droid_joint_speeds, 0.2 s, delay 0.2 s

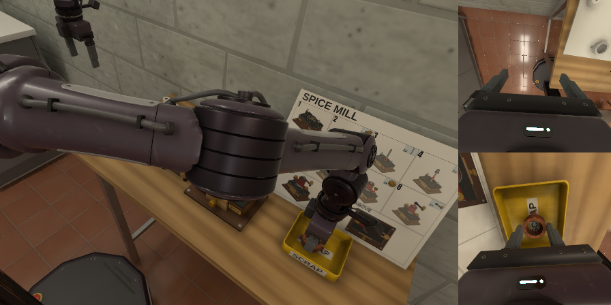R joints 90 66 -124 56 -60 18 -7, 454 -600 35, 0 0 -100, -100 -3 0, 49. L joints 124 53 -125 110 -77 16 142, 457 269 213, 0 0 -100, 0 -100 0, 110. Torso joints 814. Base. Camera 41 -599 625, 61 39 -69, 59 -80 7

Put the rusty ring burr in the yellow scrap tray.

[0.00, -0.01, 0.00, -0.01, 0.00, 0.01, 0.00, 0.43, 0.00, 0.00, 0.00, 0.00, 0.00, 0.00, 0.00, 0.00, 0.000, 0.000, 0.000, 0.00]
